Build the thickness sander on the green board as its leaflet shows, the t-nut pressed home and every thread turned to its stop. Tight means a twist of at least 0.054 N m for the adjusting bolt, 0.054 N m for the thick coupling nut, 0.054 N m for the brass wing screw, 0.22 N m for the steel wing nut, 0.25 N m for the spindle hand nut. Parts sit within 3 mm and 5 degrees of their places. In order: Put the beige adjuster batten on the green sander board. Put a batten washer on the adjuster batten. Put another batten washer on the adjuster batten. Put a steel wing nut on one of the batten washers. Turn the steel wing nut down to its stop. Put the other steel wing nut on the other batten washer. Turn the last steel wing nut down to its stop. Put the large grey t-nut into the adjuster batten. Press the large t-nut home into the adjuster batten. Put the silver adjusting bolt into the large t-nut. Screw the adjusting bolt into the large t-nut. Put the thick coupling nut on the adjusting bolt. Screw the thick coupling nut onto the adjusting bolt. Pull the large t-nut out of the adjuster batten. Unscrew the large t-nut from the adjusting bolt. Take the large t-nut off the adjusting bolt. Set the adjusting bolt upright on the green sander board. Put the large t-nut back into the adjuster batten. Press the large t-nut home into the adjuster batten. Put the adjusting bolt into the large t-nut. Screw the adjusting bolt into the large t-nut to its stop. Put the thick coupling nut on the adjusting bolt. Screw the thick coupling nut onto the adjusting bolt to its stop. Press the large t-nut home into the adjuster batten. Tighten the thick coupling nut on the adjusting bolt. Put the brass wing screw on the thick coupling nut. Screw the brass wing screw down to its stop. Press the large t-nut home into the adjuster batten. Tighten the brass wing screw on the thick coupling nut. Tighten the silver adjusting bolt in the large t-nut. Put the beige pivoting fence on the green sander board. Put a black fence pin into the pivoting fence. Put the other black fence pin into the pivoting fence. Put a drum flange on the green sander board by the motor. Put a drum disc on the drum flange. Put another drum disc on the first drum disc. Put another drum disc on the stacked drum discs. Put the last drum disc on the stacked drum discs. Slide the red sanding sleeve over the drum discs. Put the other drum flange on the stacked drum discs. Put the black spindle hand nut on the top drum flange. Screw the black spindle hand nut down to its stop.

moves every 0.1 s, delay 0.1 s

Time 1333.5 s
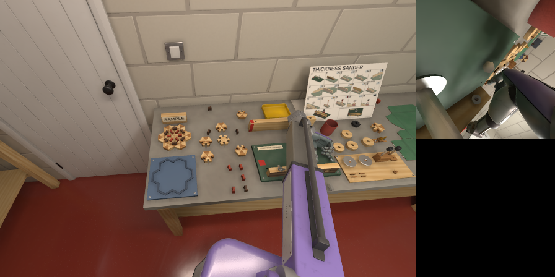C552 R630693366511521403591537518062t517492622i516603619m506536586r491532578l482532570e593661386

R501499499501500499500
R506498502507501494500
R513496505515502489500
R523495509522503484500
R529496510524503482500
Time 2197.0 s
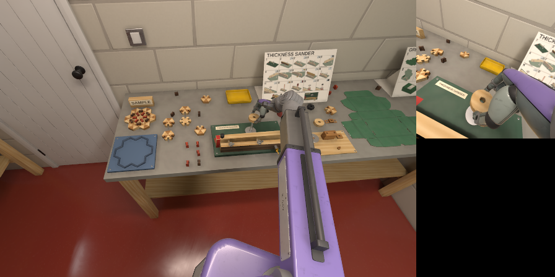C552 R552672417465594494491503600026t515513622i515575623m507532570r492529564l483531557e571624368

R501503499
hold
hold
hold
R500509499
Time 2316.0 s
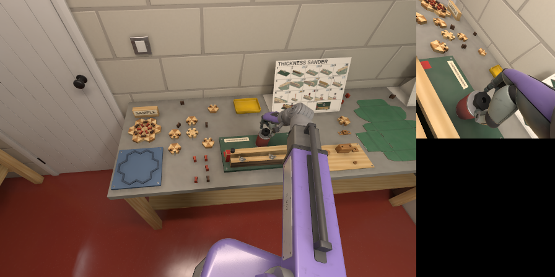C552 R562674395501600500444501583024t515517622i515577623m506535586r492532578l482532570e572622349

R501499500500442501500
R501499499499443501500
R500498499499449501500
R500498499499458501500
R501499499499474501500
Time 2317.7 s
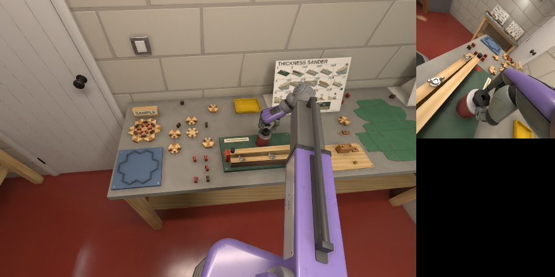C552 R562674395500600500401500490018t515521623i515574623m506537587r492532578l482532570e583623377

R500499499500504500500t501511498i501488499m500499498r500499498l500500499
R500499499500522500500t502515497i502484498m500498496r500499496l501499496
R500499499500541500500m500498496l502499496
R501499498501553500500t503517496i502485497m500498496r500499496l502499496
R501499498501557500500t504521495i502484497m500498496r500499496l502499496
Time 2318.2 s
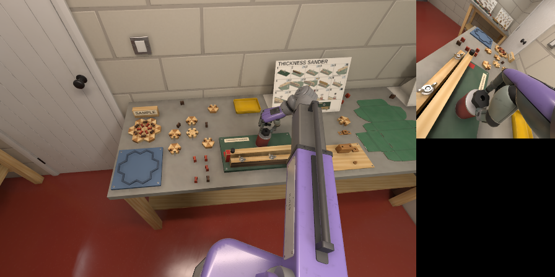C552 R562674395500600499401500517016t513520622i516568623m506535584r492531575l483531567e583623370

R500499497501557500500t505524493i502482495m500498496r500499496l501499496
R499499498501557500500t506526492i503479495m500499496r500499496l501499496
R499499498501557500500t507529490i503477493m500499496r500499496l500500497
R498499498501557499500t508531489i504474492m500499496r500499496l500500497
R497499499501557499500t509531489m500499496r500499496
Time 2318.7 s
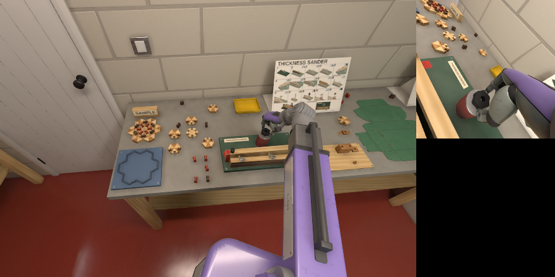C552 R563674395500600499459501591014t511521622i515567623m507533578r492529570l484530561e571623348

R496499499501558499500t510529490m500499496r500499496l500501498
R496499500502557499500m500499496r500500496
R496499501502557499500t508529491i505473492m500500497l500501499
R496499502501557499500
R497499503500558499500m500501498r500500497
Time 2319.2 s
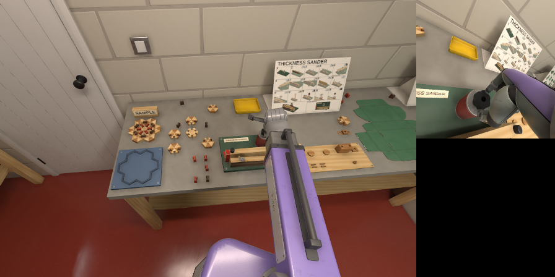C552 R563674395499600499554501584013t508521622i515567623m507532572r492529566l483531557e550623345

R497499503500558499500
R498499502500557499500
R498499502500557499500
R498499502500557499500
R498499503499551500500t514524492i498472490
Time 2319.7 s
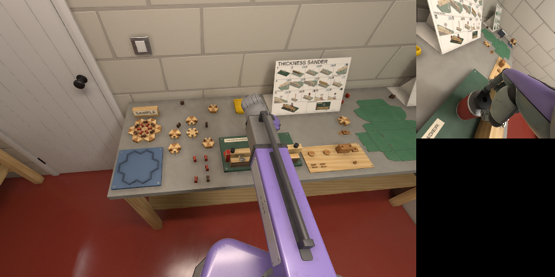C552 R563674395500600501600500502009t503526621i522567623m507533570r492528564l483531557e537623365

R499499503499542500500
R499498502499526500500
Rt512522492i505469491
Rt510522493
hold
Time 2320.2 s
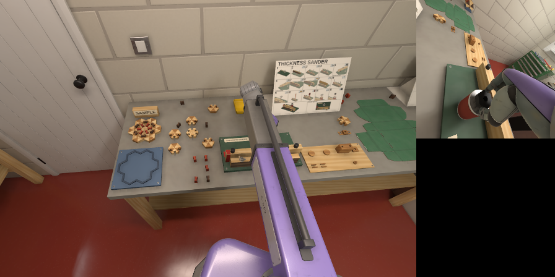C552 R563674395501600500584499445010t507526621i516571623m507533570r492528564l483531557e538623382

Rt507521493
Rt504511497i500484497r500500499
Rt501500500i499500500r500500499
Rt501499500i499501500r499500500
Rt501499500r499500500
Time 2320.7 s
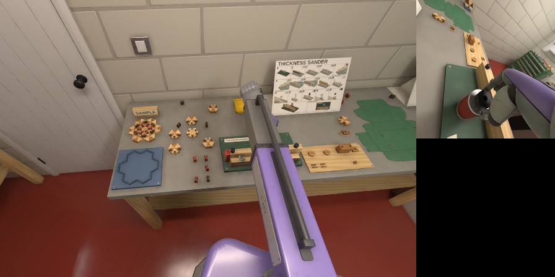C552 R563674395501600500584499445011t506526621i519572624m507533570r492528564l483531557e538623382

R501499500500488501500t501499500i501499500r500500499
R501499500500467501500t501498500i501499500r500500499
R501499499500450500500t501495500i501503500m500500501r500500501l500500501
R500499498501444500500t504492501i499505500m500501508r500501505l499501504
R501499498501442500500t506492501i497505499m500501511r500501505l500500506
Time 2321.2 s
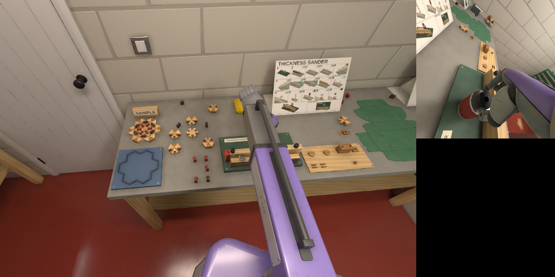C552 R563674395500600499598500480016t508523621i519576624m507533570r492528565l483531557e536623372

R501499498501442500500t506496501i497501499m500502511r499503507l500500509
R501499499501443500500t504499500m499503508r499502508l500501507
R500499499501442500500t502501500i499498500m499502505r499501507
R501498498501442500500m500502503l500501502
R502498498501442501500m500501502r500500502l500500504
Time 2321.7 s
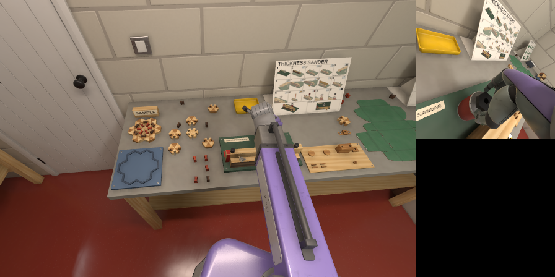C552 R562675396500600498570501571025t515517622i516578623m506535585r491531576l482532567e545623349

R502499499501443501500
R502499499501443501500l500500502
R502499499501443501500l500500501
R502499500501442502500
R501499500500442502500
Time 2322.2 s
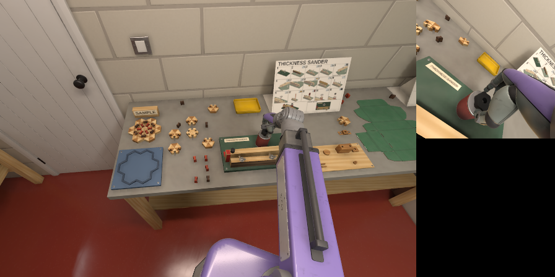C552 R562675395502600499479501598025t515517622i515578623m506536586r491531578l482532570e566623345

R501498500500443502500
R501498499500443502500t499502500
R501499499499442502500
R501499499499446501500
R501499500499452501500
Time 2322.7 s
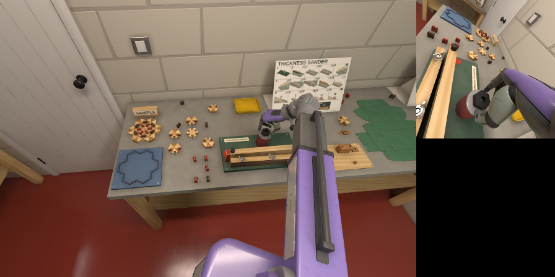C552 R562674395501600501407501536024t515518622i515577623m506536586r491531578l482532570e582623364

R501498499499465501500
hold
R500499499499495500500
R500499499499499500500
hold
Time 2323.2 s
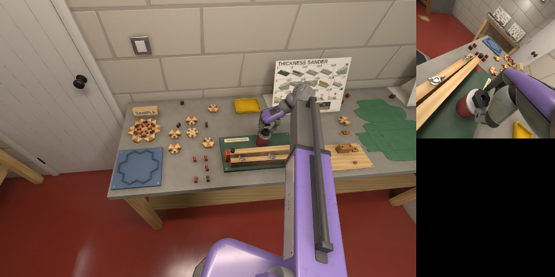C552 R562674395500600501401500487024t515518622i515578623m506536586r491531578l482532570e583623378

hold
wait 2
Rt500501500i500505500
Rt500505500i500502500
Rt500508500i500497500
R500499499500501500500t500510500i500493500
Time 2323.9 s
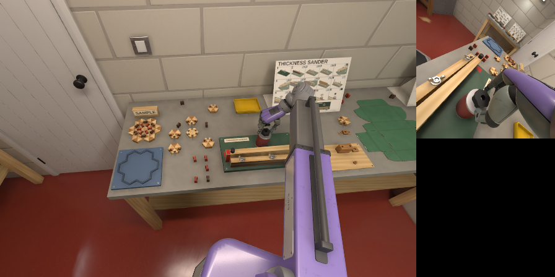C552 R562674395500600500401500486024t515519622i516580623m506536586r491531578l482532570e583623379

Rt500502500
Rt500497500i499495500
Rt500500499i499495499
R500499498500504500500t501512497i501486498m500499499r500500498l501500499
R501499499500522500500t502522493i503476495m500498496r500499496l501500497
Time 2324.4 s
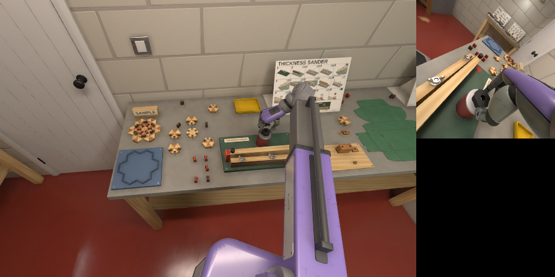C552 R562674395500600500401500487018t515521622i515573623m506536586r491531578l482532570e582623378

R501499499501542500500t504529490i505471492l502499496
R501499498501553500500m500498496r500499496l502499496
R501499497501557500500m500498496r500499496l502500496
R500499497501558500500t509528490m501499496r500499496l501499496
R499499497501558500500t511528490m501499496r500499496l501499496
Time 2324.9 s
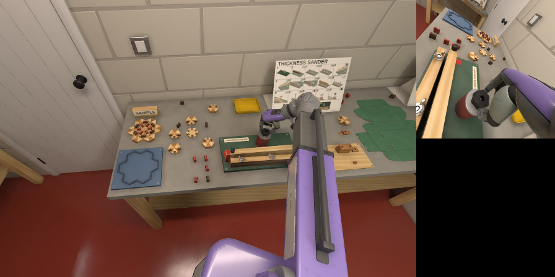C552 R562675396500600499414501551011t510524621i518567623m506534581r492530574l483531564e581623361

R498499497501558500500i501476492m500499496r500499496l500499496
R498499498501558500500t513528490m500499496r500499496
R497499498501558499500t514528490i502476493m500499496r500499496l500500498
R496499499501557499500m500499496r500500496l501501498
R496499500501557499500t508528490i504475492m500500496r500500496
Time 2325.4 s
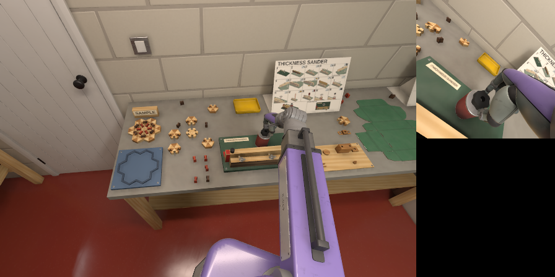C552 R563675395500600499496501600011t509523622i516567622m507532575r492528568l483530559e563623344

R495499501501558499500
R495499502501558499500
R496498502501558499500m500500498r500500497
R497498503501558499500
R497498503500558499500
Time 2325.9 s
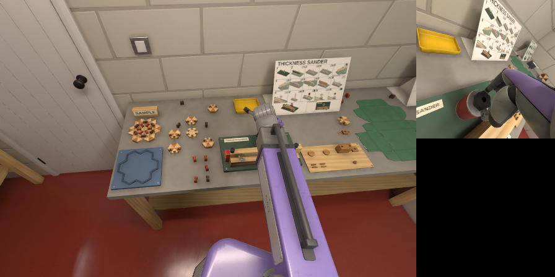C552 R563675395499600500582501558009t503525620i517567623m507532571r492528565l484531557e543623351

R497498504500558499500
R497498504499556499500
R498498505499550500500
R499498505499543500500
R500498505500526500500
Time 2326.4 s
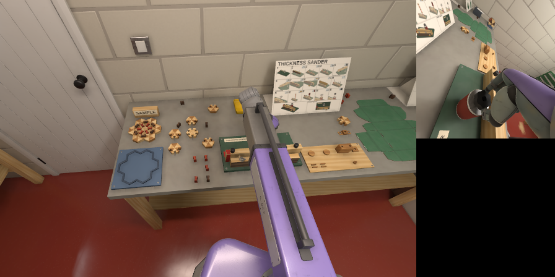C552 R563675394500600500594500466008t503527620i516570623m507532570r492528565l484531556e536624375

R500498505500511500500
hold
hold
Rt510517495i502478495
Rt504506499i501492499r500500499l500500501
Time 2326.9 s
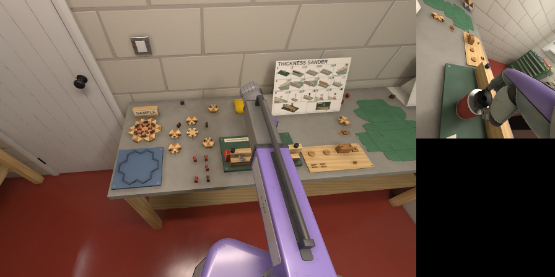C552 R563675394501600500584499445008t503528620i516570623m507532570r492528565l484531556e538624382

Rt500499500i501500500r500500499l500500499
R501498504501496501500i501500500r499500500l501500500
R502499503500477501500i501499500r499500500l501500500
R502499501500456500500t502499500i501498500r501500500l500500501
R501499500500444500500t502497500i500499500r501500500
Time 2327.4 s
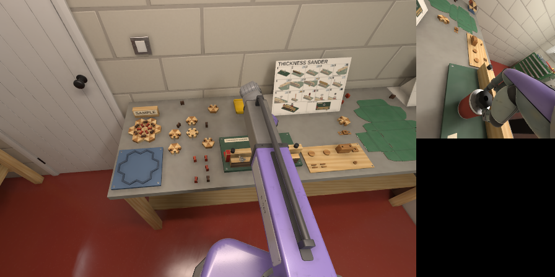C552 R563675395500600500589500455013t501526620i516576623m507532570r492528565l484531556e537623379

R501498499501441500500t506492501i500504500m500501505r500500503l500500505
R501498498501441500500t510490502i499505500m500502509r499501506l500500505
R501499498501441500500t509494502m500502509l499501509
R500499499501441500500t506499501i499500500m499503509r499503506l499500505
R501499499501442501500t503501500m499502507r499502505l500500506
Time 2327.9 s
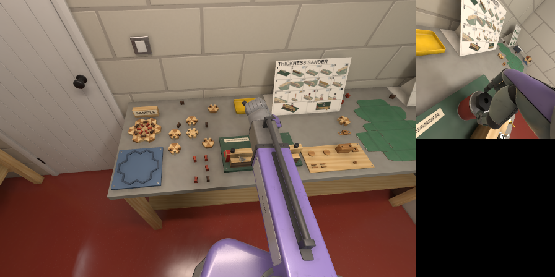C552 R563675396500600499586501551025t511516622i516579623m507534578r492529571l483531562e541623354

R501499498501441501500t502501500m500501506r500501503l500500505
R502499498501441501500m500501504r500501503
R502498499502441501500t501501500
R502498500502442501500r500500501l500501502
R502498500501441502500r500500501
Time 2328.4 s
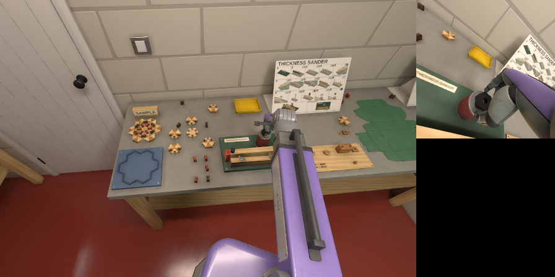C552 R562675395501600498502502600024t514517622i515578623m506536586r491531577l482531568e561623343

R502499500500440502500
R501499500500440502500l500501502
R501499500500441501500
R501498500499441501500l500501501
R501498500499442501500
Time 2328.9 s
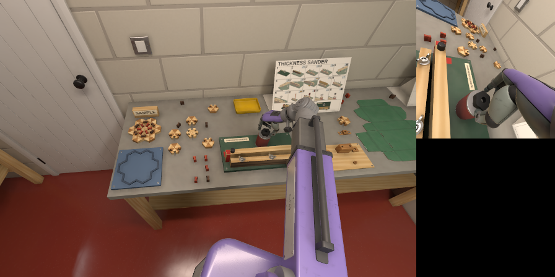C552 R562675395502600501416501554024t515517622i515578623m506536586r491532579l482532570e579623359

R501498500499447502500
R501499499499456501500
R501499499498473501500
hold
R501499499499498500500
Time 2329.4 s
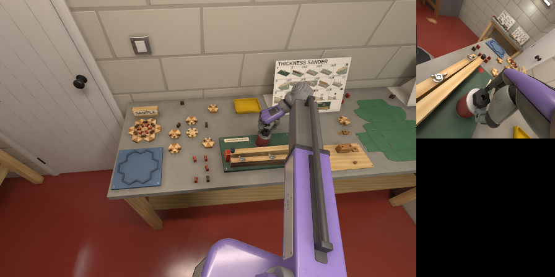C552 R562675395500600501402500478024t515518622i515578623m506536586r491532579l482532570e582623380

hold
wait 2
Ri500505500
Rt500504500i500501500
Rt500507500i500497500
Rt500510500i500492500
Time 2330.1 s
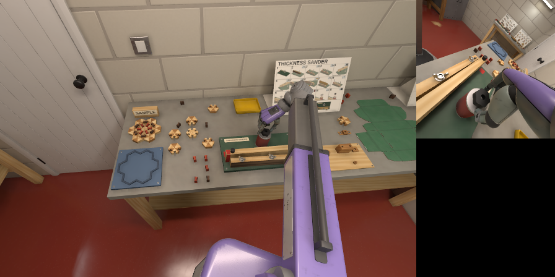C552 R562675396500600500403500476025t515518622i515580623m506536586r491532579l482532570e582623381

Rt500509500
Rt500498500i500494500
R500499498500501500500i500493500
R500499498500504500500t501509497i501487498m500500499r500499498l501500499
R500499499500521500500t502521494i503477495m500498496r500499496l501499496
